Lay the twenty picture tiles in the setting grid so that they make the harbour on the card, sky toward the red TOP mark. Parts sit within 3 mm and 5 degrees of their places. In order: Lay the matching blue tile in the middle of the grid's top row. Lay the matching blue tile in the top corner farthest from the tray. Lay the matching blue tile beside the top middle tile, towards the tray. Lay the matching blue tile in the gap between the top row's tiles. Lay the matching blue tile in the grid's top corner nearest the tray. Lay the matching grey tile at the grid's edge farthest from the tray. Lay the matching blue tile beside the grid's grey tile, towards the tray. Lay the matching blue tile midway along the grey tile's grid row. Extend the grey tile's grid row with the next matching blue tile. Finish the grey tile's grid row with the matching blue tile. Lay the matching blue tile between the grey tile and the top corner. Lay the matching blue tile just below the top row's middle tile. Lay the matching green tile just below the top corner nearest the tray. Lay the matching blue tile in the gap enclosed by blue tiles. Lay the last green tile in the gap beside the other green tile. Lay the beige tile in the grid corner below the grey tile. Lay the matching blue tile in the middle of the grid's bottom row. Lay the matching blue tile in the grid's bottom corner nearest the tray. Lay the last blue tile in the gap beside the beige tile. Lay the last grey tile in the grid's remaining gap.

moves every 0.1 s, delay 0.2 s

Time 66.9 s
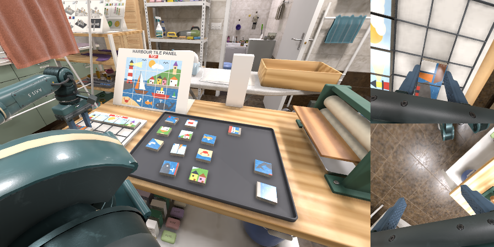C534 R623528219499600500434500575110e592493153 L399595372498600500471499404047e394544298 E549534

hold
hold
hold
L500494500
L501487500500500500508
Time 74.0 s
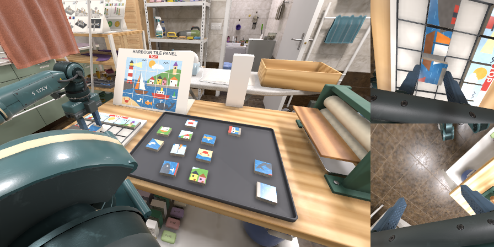C534 R623528219499600500434500575110e592493153 L411590369500600500530500595047e394544296 E549534

L500500500
hold
hold
L501504500
L501509500499499500500
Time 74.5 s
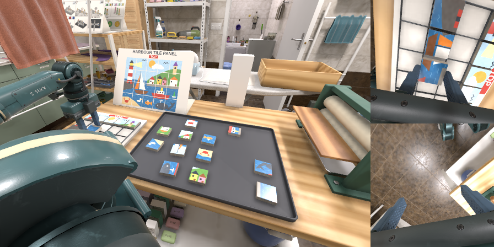C534 R623528219499600500434500575110e592493153 L411590368500600500529500596047e394544296 E549534

L500511500
L500509501
L500507500
L500504500500500500510
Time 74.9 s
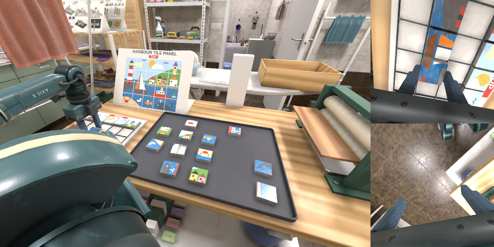C534 R623528219499600500434500575110e592493153 L411594368500600499528501596047e394544296 E549534

L500502500500500500507
hold
hold
hold
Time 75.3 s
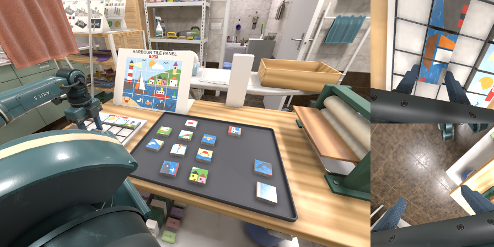C534 R623528219499600500434500575110e592493153 L411595369500600499528501596054e394544296 E549534

hold
L500493500
L501486500500500500508
L507483500500502500500
L515484500500505500500
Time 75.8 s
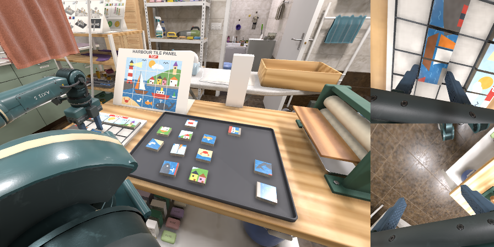C534 R623528219499600500434500575110e592493153 L411593369500600499528501596055e394544296 E549534

L530487501500510500500e504500512
L545490503500515500500e507502518
L557495504500519500500e511501525
L563498503500522500500e514500530
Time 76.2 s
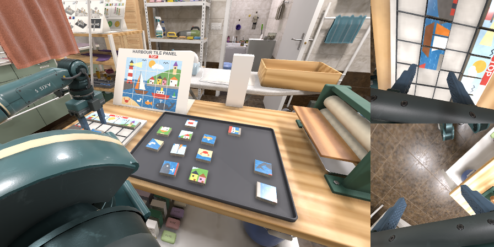C534 R623528219499600500434500575110e592493153 L421587369500600500538501592062e396543301 E549534

L567499503500523500500e518499534
L567499504500522500500e523499537
L567500504500522499500
L567500503500522499500
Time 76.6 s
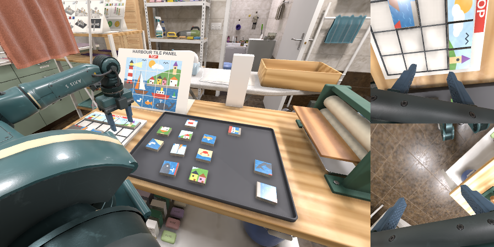C534 R623528219499600500434500575110e592493153 L448586371499600500565501576062e403543316 E549534

L567500503500523500500
L567500504500523500500
L567500504500522499500
L567500504500522499500
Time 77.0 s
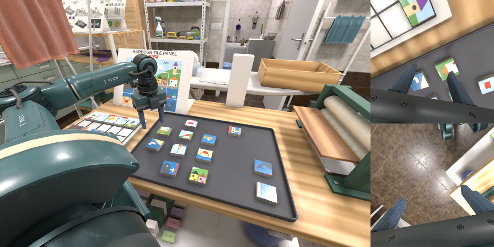C534 R623528219499600500434500575110e592493153 L477586372499600500587501550062e419543332 E549534

L566500504500522499500
Re500500500 L567500504501522499500e555497524
L567502504501522499500
L567504504501522500500
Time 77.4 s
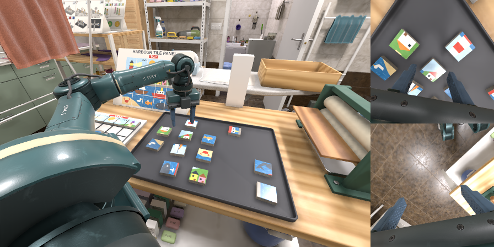C534 R623528219499600500434500575110e592493153 L505586374500600499598501519062e442543345 E549534

L567508504500522500500
L565511504500522499500
L555511504501519499500
L542509504501514499500
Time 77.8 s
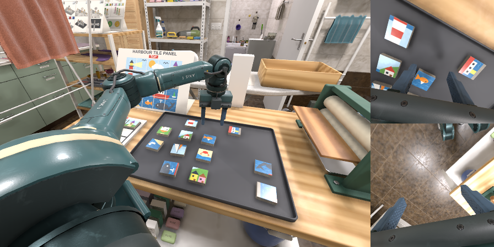C534 R623528219499600500434500575110e592493153 L534589376499600499599501486062e469543349 E549534

L528505503501509499500
L515503502501505499500
L506501502
L501500501
